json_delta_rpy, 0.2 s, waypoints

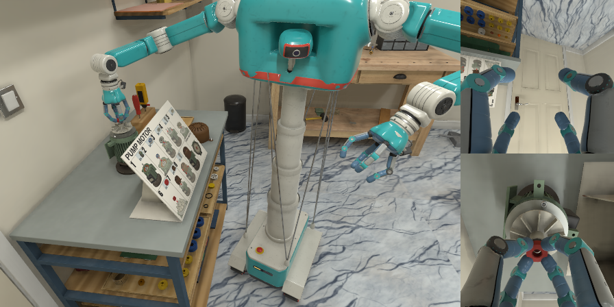R 427 -576 1052, 1 0 -100, 41 91 0, 18, tips 0 -16 122, 15 0 122, 0 16 123, -16 0 122. L 434 300 1118, 50 -49 -71, 15 86 -49, 70, tips 0 42 123, 42 0 123, 0 -41 123, -42 0 123. Base. Camera 1047 297 1528, -71 -42 -56, -49 87 -3

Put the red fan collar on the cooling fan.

{"right": {"position": {"x": -0.3, "y": -0.2, "z": -8.3}, "grip": 0.03, "thumb": {"thumb_x": 0.0, "thumb_y": 11.0, "thumb_z": -5.9}, "index": {"index_x": -15.0, "index_y": -1.0, "index_z": -8.0}, "middle": {"middle_x": 0.0, "middle_y": -16.2, "middle_z": -8.2}, "ring": {"ring_x": 16.0, "ring_y": -1.0, "ring_z": -8.0}}, "left": {"position": {"x": 0.1, "y": 0.0, "z": -0.1}, "thumb": {"thumb_x": 0.0, "thumb_y": 0.2, "thumb_z": 0.0}, "index": {"index_x": -0.3, "index_y": 0.0, "index_z": 0.0}, "middle": {"middle_x": 0.0, "middle_y": -0.1, "middle_z": 0.0}, "ring": {"ring_x": 0.3, "ring_y": 0.0, "ring_z": 0.2}}, "base": {"forward": 0.1, "left": 0.0, "turn_left": 0.0}}
